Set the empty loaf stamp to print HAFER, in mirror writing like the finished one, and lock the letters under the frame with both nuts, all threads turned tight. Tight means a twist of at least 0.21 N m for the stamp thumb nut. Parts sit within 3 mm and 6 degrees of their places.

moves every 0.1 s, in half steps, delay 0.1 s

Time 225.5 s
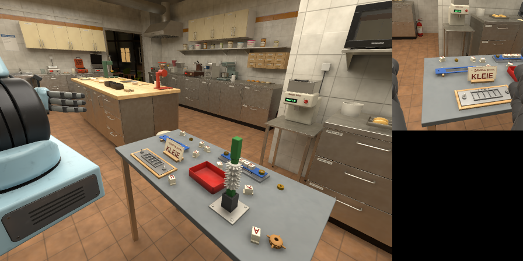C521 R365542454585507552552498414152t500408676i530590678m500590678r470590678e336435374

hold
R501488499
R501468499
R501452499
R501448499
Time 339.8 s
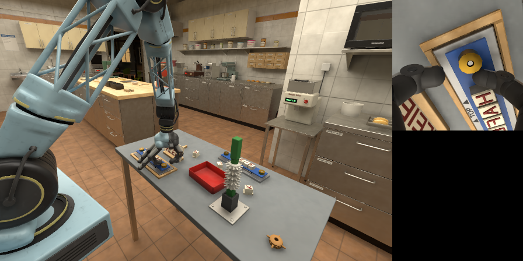C521 R463618440496600498405495469032t500472658i530625657m500527660r470625657e463454374

R507498459m500501500e489484477
R523502443m500501501
R510502428t500503499
R530502467t500507498
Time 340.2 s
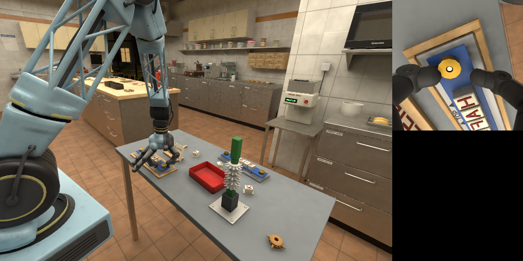C521 R460617434496600499405496468036t500466659i530625657m500526660r470625657e459451371

R559502511t500509498
R542502537t500505499
R497500540t500501500
R482498550m500498499
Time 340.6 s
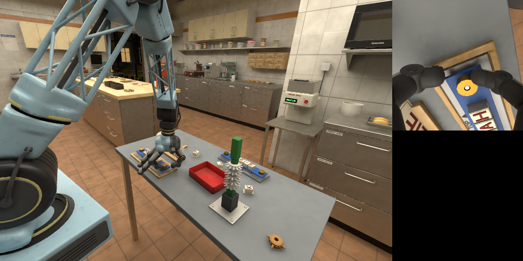C521 R467618432495600498405495469032t500473657i530625657m500528661r470625657e464452369

R493500555t500499500m500495498
R475500525t500499500
R448500487m500493497
R462498465m500497499
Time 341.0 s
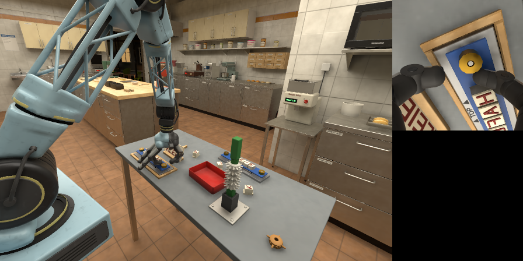C521 R463618440496600498405495469031t500473658i530625657m500527660r470625657e463454374

R500500463m500500501
R514502452m500501501
R507502451t500505499
R523502477t500506498
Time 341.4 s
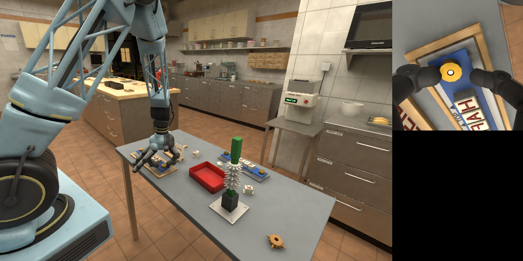C521 R460617434496600499405496469034t500468659i530625657m500525660r470625657e460451371

R542502506t500507498
R530500527
R499500533t500501500
R487500541t500499500
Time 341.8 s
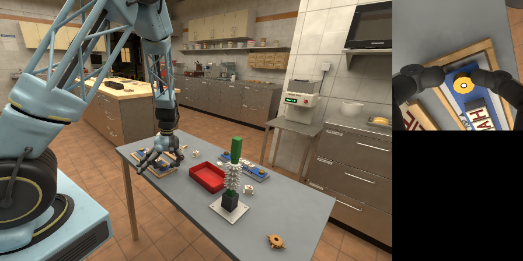C521 R466618432495600498405495469031t500473658i530625657m500527661r470625657e463452369

R492500542m500497499
R475500520
R453498493m500496498
R469498475m500499499
